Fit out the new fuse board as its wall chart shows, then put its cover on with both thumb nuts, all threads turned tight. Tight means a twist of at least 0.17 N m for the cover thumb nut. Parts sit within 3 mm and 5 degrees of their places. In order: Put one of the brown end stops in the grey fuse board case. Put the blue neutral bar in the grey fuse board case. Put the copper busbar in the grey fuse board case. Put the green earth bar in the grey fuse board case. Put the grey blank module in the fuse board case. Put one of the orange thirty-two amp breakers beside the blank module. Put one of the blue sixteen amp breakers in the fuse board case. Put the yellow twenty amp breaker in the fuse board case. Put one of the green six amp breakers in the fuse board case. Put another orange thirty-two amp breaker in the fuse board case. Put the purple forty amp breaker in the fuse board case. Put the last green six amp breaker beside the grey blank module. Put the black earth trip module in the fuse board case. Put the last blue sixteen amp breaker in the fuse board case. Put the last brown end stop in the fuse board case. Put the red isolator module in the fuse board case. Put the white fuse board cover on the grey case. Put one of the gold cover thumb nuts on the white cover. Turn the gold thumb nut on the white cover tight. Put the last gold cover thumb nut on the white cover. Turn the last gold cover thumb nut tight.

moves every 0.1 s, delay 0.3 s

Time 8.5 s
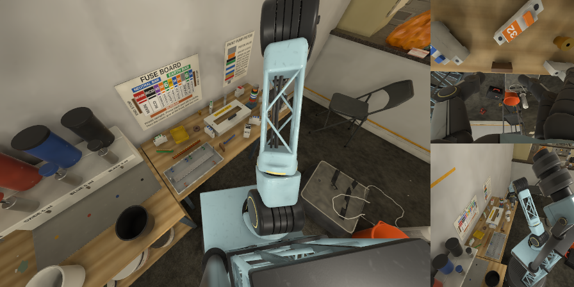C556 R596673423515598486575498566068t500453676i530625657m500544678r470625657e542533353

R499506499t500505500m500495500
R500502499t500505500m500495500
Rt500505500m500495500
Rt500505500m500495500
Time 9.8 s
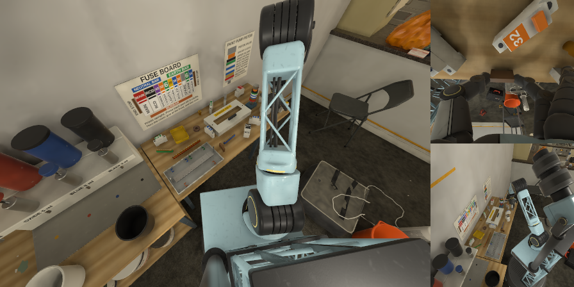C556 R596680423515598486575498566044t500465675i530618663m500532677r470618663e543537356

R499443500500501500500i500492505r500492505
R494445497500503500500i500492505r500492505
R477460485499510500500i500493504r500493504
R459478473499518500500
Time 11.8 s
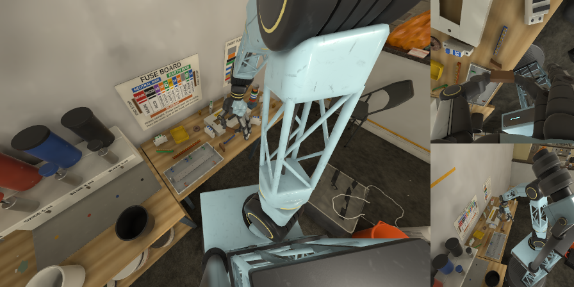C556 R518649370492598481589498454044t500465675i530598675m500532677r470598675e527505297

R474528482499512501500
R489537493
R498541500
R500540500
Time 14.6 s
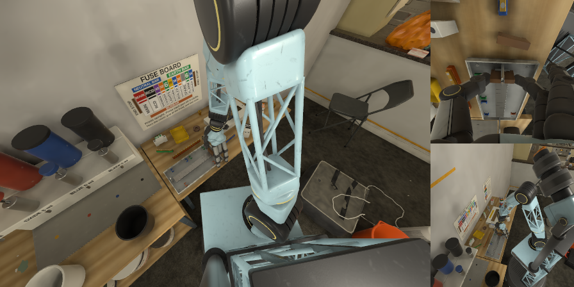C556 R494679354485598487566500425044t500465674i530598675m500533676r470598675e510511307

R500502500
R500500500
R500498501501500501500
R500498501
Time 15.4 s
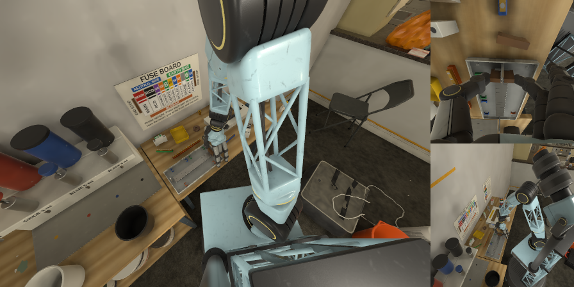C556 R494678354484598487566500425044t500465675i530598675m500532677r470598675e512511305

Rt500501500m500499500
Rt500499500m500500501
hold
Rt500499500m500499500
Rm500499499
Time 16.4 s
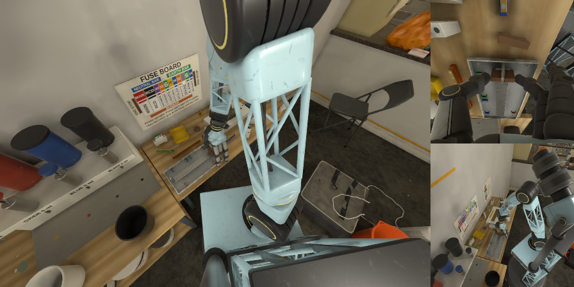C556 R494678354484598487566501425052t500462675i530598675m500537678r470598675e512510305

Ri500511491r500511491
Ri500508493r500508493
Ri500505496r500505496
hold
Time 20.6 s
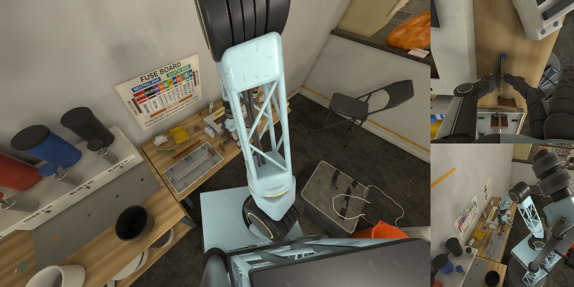C556 R522680381504600496570495429005t500485676i530622660m500513679r470623658e508517318

Ri500492506r500493505
Rt500520490i500492506r500495504
Rt500519491i500494504m500470484r500495503
Ri500498501r500494504
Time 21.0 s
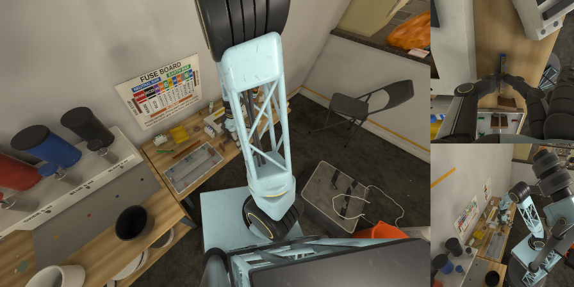C556 R522680381504600496570495429001t500487675i530617663m500511678r470615665e508517318

hold
Ri500502498r500494504
hold
hold
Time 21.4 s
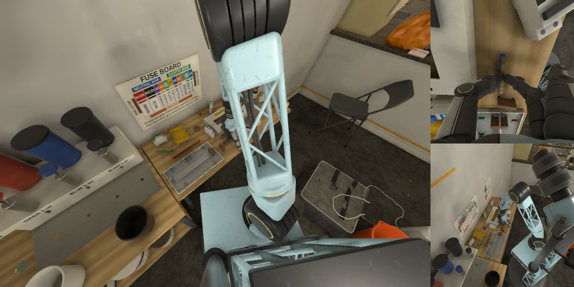C556 R522680381504600496570495429000t500488675i530605672m500511678r470608670e508517318

R500492500
R500482500
R496466498500495500500t500516492m500476487r500501499
R490456494500488500500m500475486
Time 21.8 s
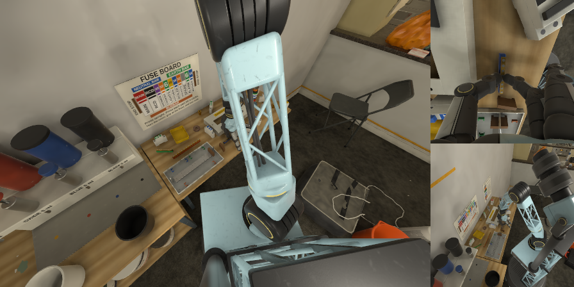C556 R522680381504600496570495429000t500488675i530602674m500511677r470603673e508517318

R479457487500476500500t500517492m500474486r500500499
R470468480500464500500i500506496r500498501
R465482478500457499500r500496502
R463491476499455499500r500495503
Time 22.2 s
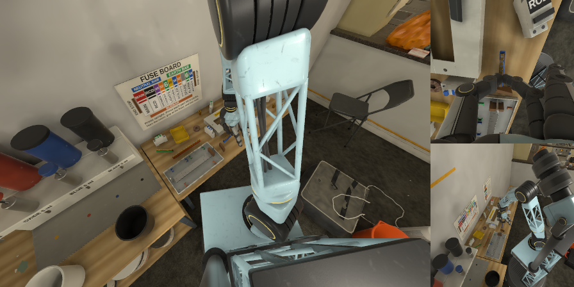C556 R520666380504600497578495437000t500490674i530602674m500507676r470604673e513511308

R462497476499455500500r500496502
R463500476499455500500
R463500476500455501500
R463500476499456501500t500512494i500501499m500481490r500494502
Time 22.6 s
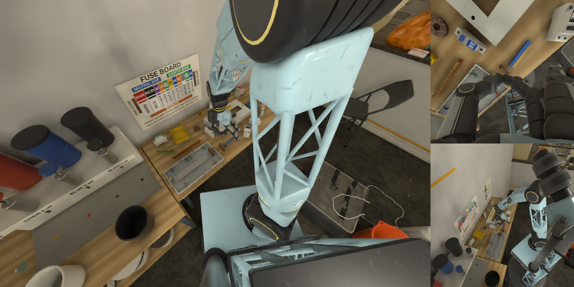C556 R505659370506600500600494493000t500490674i530603674m500507676r470600675e521506295

R463500476499456500500t500505497i500498501m500490495r500491504
R463500476499456500500t500499500i500498501m500499500r500491504
R463500476500455501500t500498500i500507496m500502500r500499500
R464500477500455501500t500498500i500513492r500509495
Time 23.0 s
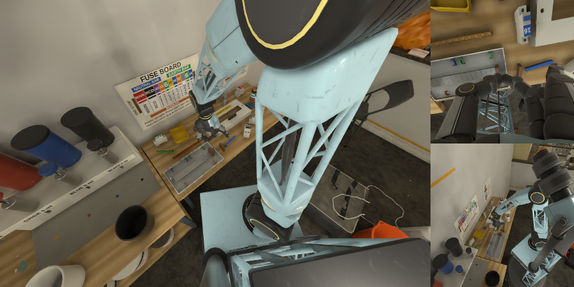C556 R490659360505600503583494555000t500490674i530601675m500508676r470595677e522504290

R464499477499456500500i500516490r500515493
R463500477499456500500t500498501i500522483m500502502r500533479
R464501477499455501500t500500501m500501502r500527482
R465503476499455501500t500501501m500499502
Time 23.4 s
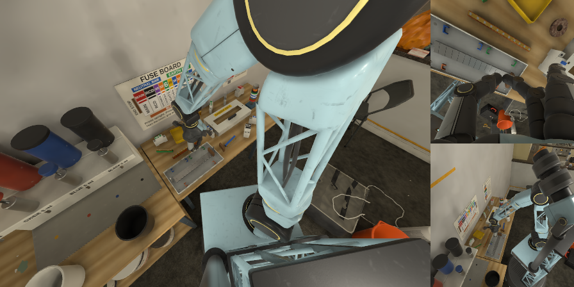C556 R474659350503600506533493594000t500488675i530605672m500510676r470595676e522504287

R465509477499457501500t500502500m500496500
R466518479499459500500t500503500
R474529484500469500500t500506497i500503497m500489494r500498502
R484536490500481501500t500514493i500499500m500478488r500493506e469512516
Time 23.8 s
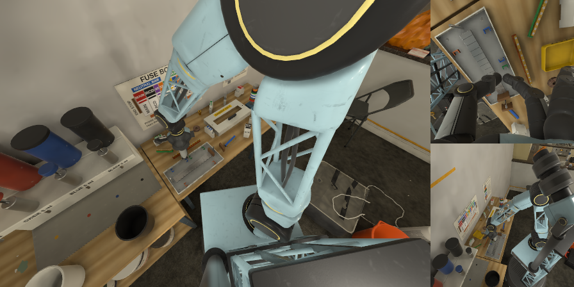C556 R459660340499600506469494595000t500487676i530619662m500511679r470624658e520504287

R494528495499491501500t500513494i500493506m500479489
R499512499t500506497i500488508m500489495r500492506
R501502501t500499500i500491506m500498500r500492506
Ri500498501m500499500r500492506
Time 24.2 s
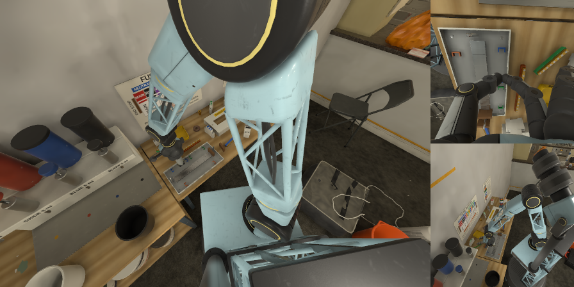C556 R450672334497600505435494576000t500490675i530616664m500507677r470620661e509508292

Ri500499500r500492505
R500497500500500500500t500500499i500501499m500499499r500495503
R501490500500499500500t500495500i500506496m500505500r500503498
R507483504500495500500t500488501i500514490m500513501r500513491
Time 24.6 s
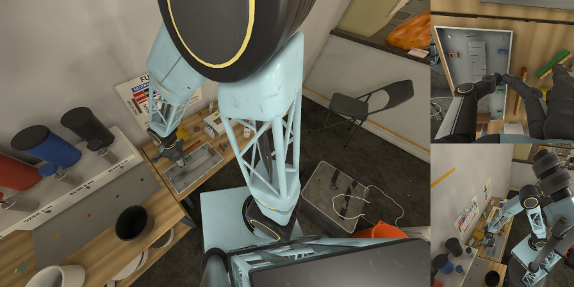C556 R450673334497600505434494575000t500488675i530608670m500508678r470611668e507509294

R522478514500486500500t500485501i500515489m500516501r500515488
R535479523499478500500t500489501i500511491r500512490
R541486527499473499500t500494500i500506495
R542494528499472499500
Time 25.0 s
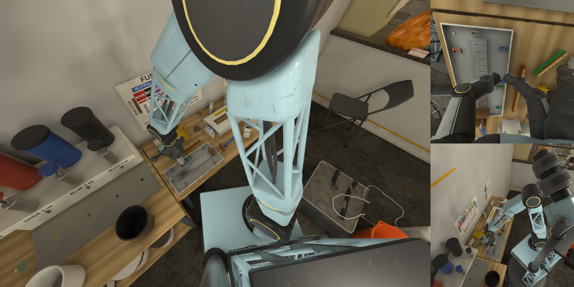C556 R452668335497600505430494571011t500481675i530616664m500516678r470616664e510508293

R541497528499472499500
R542499528500473499500
R541500527500472499500t500501500m500499499
R542500527500472498500
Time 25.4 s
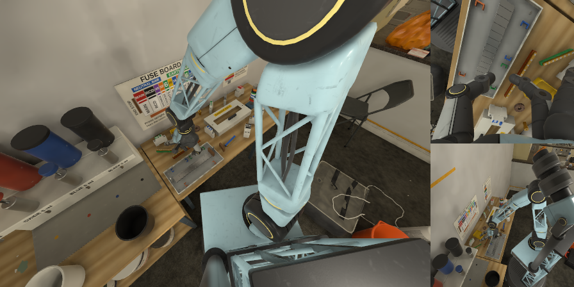C556 R468663346496600502409495540028t500473676i530625657m500525679r470625657e523505293

R543500528500472498500
R543500528500471499500
R544500529500470499500
R545501529501470499500
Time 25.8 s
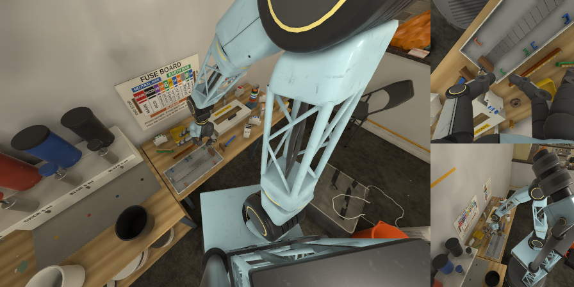C556 R485663358497600500400497501027t500474676i530625657m500524678r470625657e529505297

R546502530501470498500
R546504530501469498500
R543511529501470498500
R540519526501473499500e509509527
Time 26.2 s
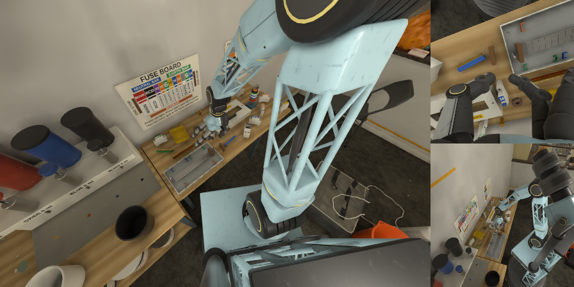C556 R504663370497600499409497460027t500474676i530625657m500524678r470625657e535505302

R527521517501482499500
R512519508501491499500
R502512502
R500507500
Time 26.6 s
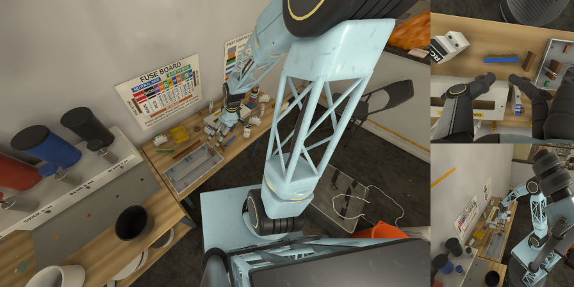C556 R521669381499600499432499427027t500474676i530625657m500524678r470625657e540508312

hold
hold
hold
R502504498
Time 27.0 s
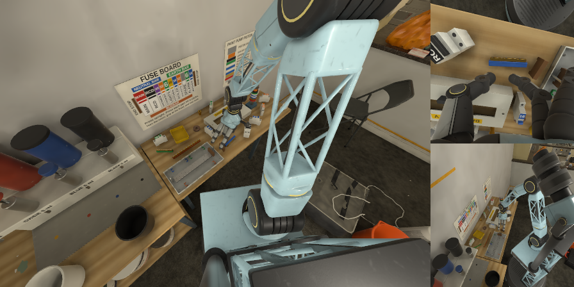C556 R523673383500600500435500424027t500474676i530625657m500524678r470625657e540510318

R504509496
R506514494
R507517494
R505514496
R502510498
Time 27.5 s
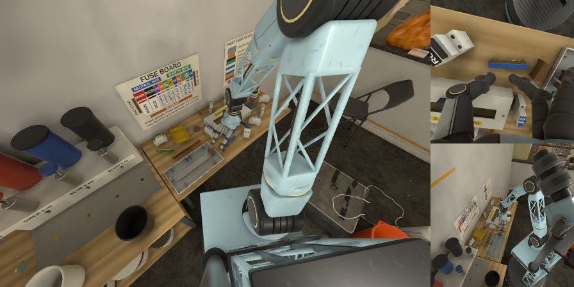C556 R523675382500600500435500424027t500474676i530625657m500524678r470625657e540511319

R500505499
Rt500499501
R498505501t500499501m500501501
R497505502
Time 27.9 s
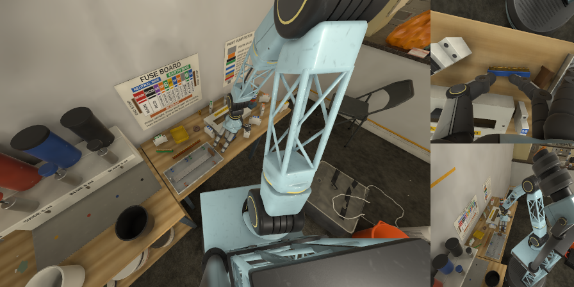C556 R525680381500600500435500424026t500475675i530625657m500524678r470625657e540512322

R496505503t500498501
R495505504
R494505504
R494505505t500498502
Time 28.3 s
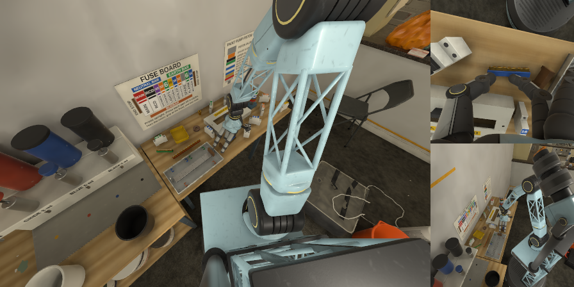C556 R525680381501600500435501424026t500475675i530625657m500524677r470625657e540512323

R494505505m500502502
R494506504
R495506502t500497501
R496505501t500498501
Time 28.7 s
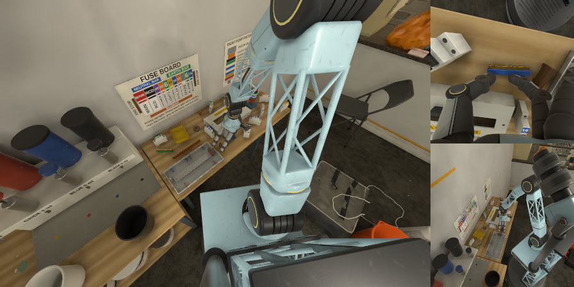C556 R524680382501600500435501424025t500475675i530625657m500523678r470625657e539513323

R496500504t500500499m500499499
R495498504t500501499
R496491504
R498483501
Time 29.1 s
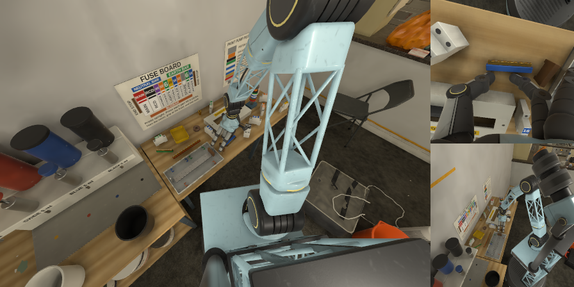C557 R522682383500600500435500424029t500473677i530625657m500525679r470625657e538514325

R501477499
R503478497
R503486498
hold
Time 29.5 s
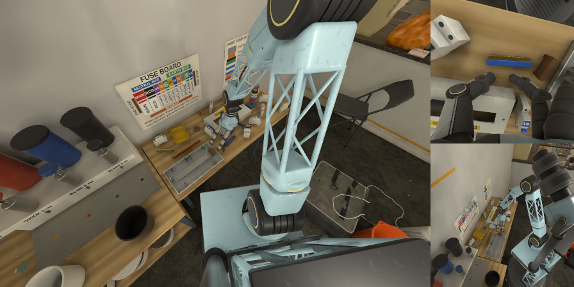C557 R520678385500600500435500424027t500474676i530625657m500524678r470625657e539513323

hold
hold
R504505497500501500500
R507511494
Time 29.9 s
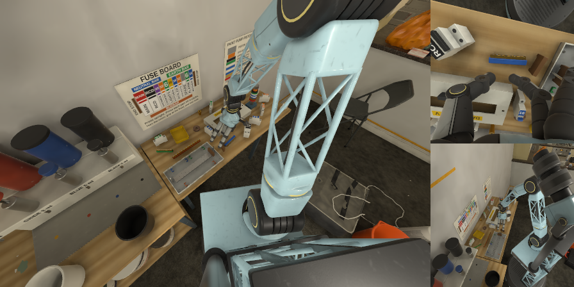C556 R521672384500600500435500424027t500474676i530625657m500524678r470625657e540510318

R509517492500502500500
R509518492
R507516494
R503512498
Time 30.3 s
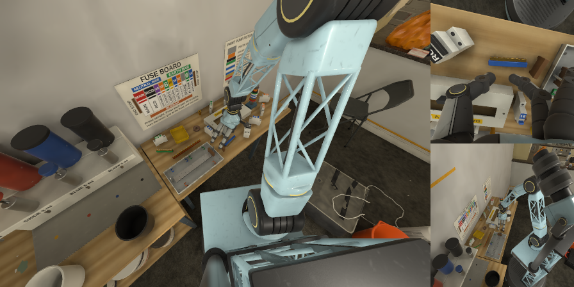C556 R522674383500600500434500425027t500474676i530625657m500524678r470625657e541511319

hold
hold
hold
R499505501m500499500
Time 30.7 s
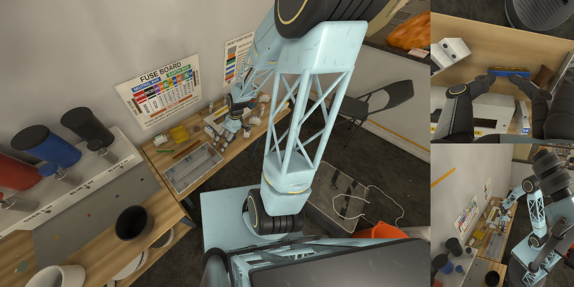C556 R525680381500600500433500425027t500474675i530625657m500524678r470625657e541512322

R497505502t500503499i500498501m500494498r500497502
R496505503t500506499i500494505m500489497r500493506
R495504504t500509497i500493506m500485495r500493506
R494504504t500498502i500503498m500504502r500503498
R494504504t500495502m500509503
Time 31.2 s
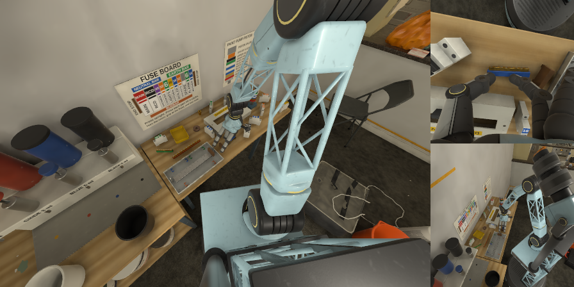C556 R525680381500600500433500426027t500474675i530624658m500524677r470624657e540513323

R495503503t500493503
R496504503t500493503m500506502
Rt500492504m500505502
Rt500491504m500505502
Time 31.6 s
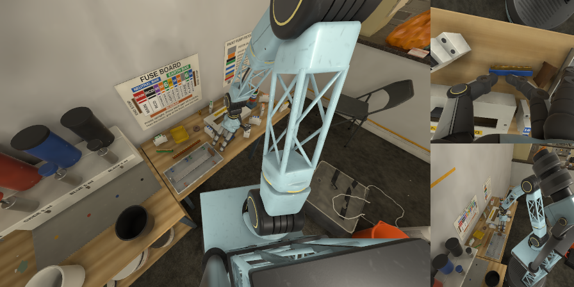C556 R523680383501600500433501426017t500478674i530623659m500519676r470623658e539513324

hold
Rt500491503m500502500
R500504499t500492502m500499499
hold
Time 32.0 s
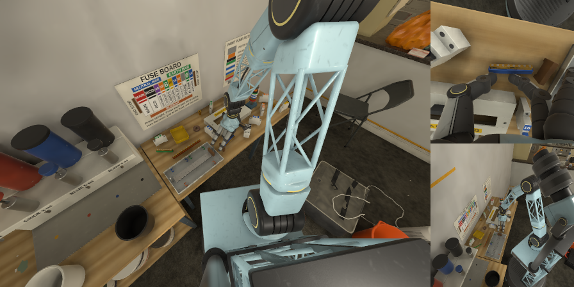C556 R522680383501600501433501426024t500477675i530624657m500524678r470625657e539513324

hold
Rt500497501
Rt500503499
Rt500505498
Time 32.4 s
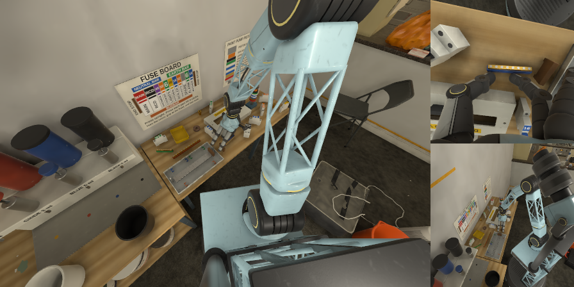C556 R522681383501600501433501425030t500471677i530624657m500525678r470625657e539514325

hold
hold
R499501501
R498502502t500501500
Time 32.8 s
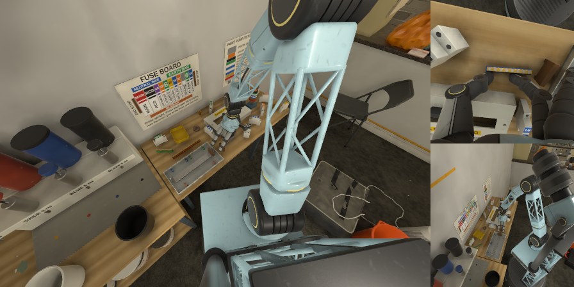C556 R522681383500600500433500425031t500470677i530624657m500524678r470625657e539514325

R497503503
R497501503
R497499503
R496497503
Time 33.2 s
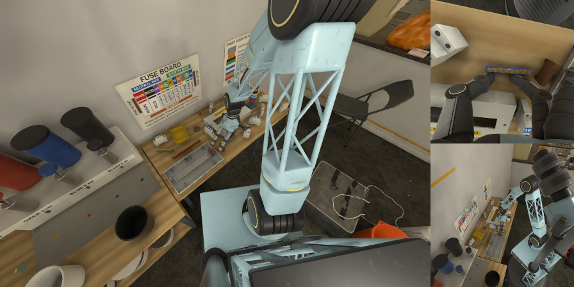C556 R522682383500600500433500425028t500473676i530624657m500524678r470625657e539514326

R496494503
R498488502
R500482501
R501481499e500491483
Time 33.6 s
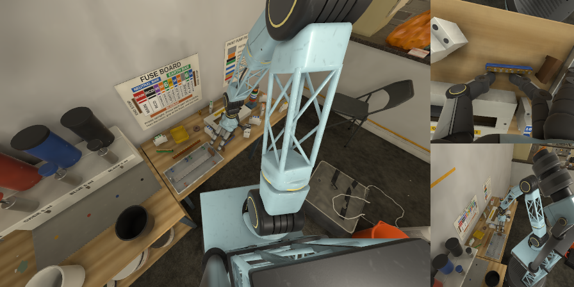C556 R521682385500600500433500425028t500473676i530624657m500524678r470625657e538515326

R502483498
R501490498
R501496499
hold
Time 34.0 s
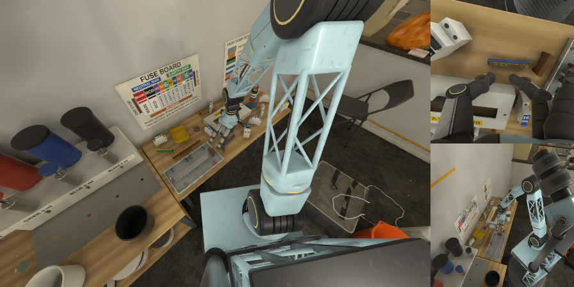C556 R520675385500600500433500425028t500473676i530625657m500524678r470625657e539512321

hold
R500493500500503500500t500499500m500501500
R500486500500507500500
R500484499500520500500
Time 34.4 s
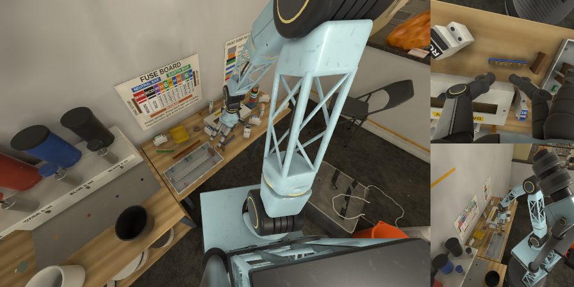C557 R520673385500600500433500425028t500473676i530625657m500524678r470625657e539511318

R501488498500532500500
R501493499500542500500
R501497498499546501500
R501499498499547501500
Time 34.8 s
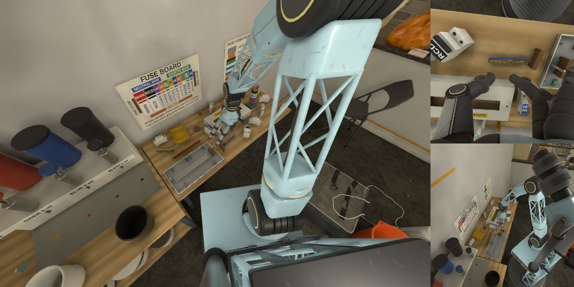C556 R520668384500600500424500435029t500473676i530625657m500525678r470625657e539509315

R501500498500547500500
R501500497500547500500
R500500497500547500500
R501500498500547500500
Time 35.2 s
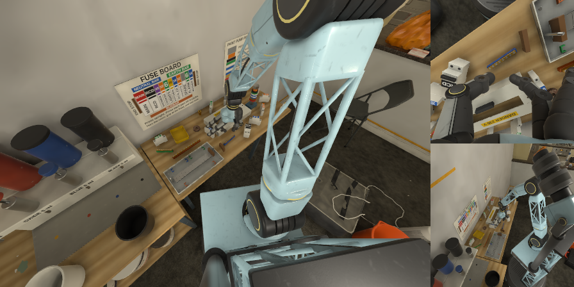C556 R521667384499600500400499493030t500472676i530625657m500525678r470625657e536508312

R501499498501547500500
R501499498501546500500
R501500498501545500500
R500501498500545500500e486500495
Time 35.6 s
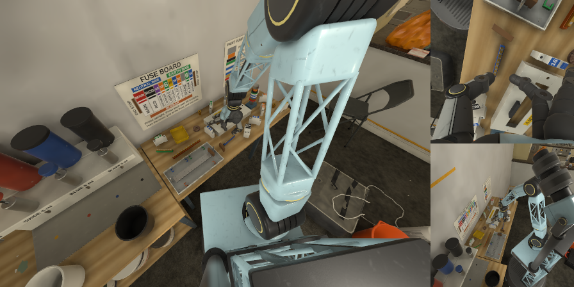C556 R521667383499600501418499557030t500472676i530625657m500525678r470625657e532508310

R500500498500545500500
R500500497501544500500
R501500498501544500500
R501500498501545500500
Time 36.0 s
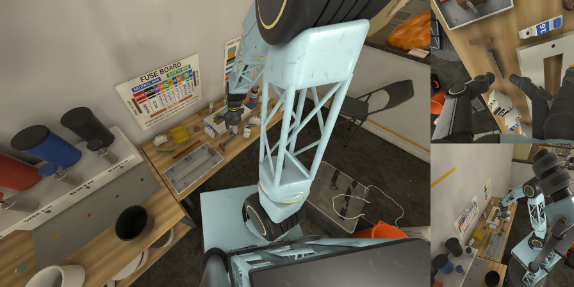C556 R521667382500600502471498596030t500472676i530625657m500525678r470625657e528508308

R500500498501545499500
R500500498500545499500
R500500498500545499500
R501500499500545499500
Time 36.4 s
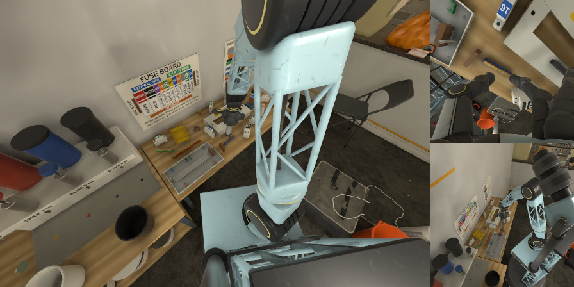C556 R522666381501600503534497594030t500472676i530625657m500525678r470625657e523508306

R500500498501546499500e479504497
R500500498501546499500
R500500498500547499500
R501500498500547499500
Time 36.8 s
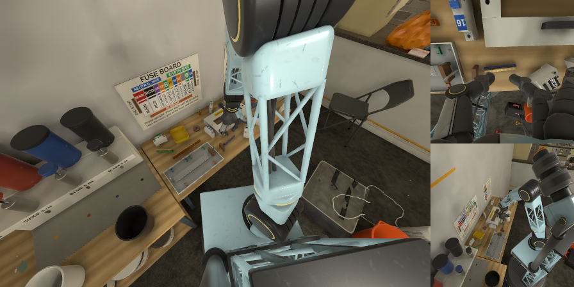C556 R522667380504600502584496554030t500472676i530625657m500525678r470625657e517509305

R501501498500547499500
R501505498500545499500
R501509499500542499500e472514506
R501513500500533500500e475514509
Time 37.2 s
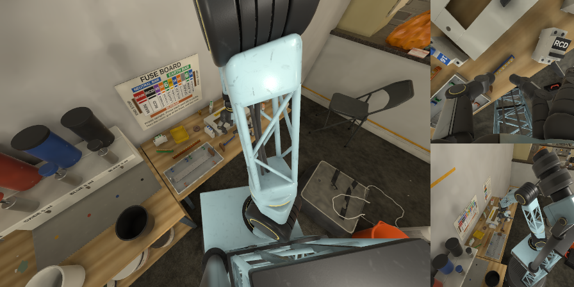C556 R522667379505600499599495489030t500472676i530625657m500525678r470625657e508511304

R500514499500518500500e483511511
R501512499500507500500e492507510
R500508500500502500500e497504506
R500504500
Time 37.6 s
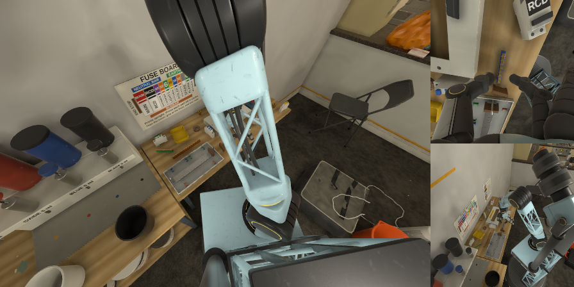C556 R522670379505600496576494435030t500472676i530625657m500525678r470625657e498516306

hold
hold
R500507500t500502500m500498500
R500514500t500505500m500495500
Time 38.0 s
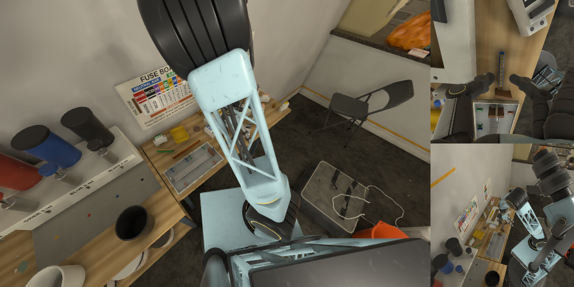C556 R522674379504600496571494430030t500472676i530625657m500525678r470625657e495518308

R499518500
R500515499t500505500m500495500
R500510499t500505499i500499501m500492498r500499501
R500505500t500501500i500500499m500499500r500499500
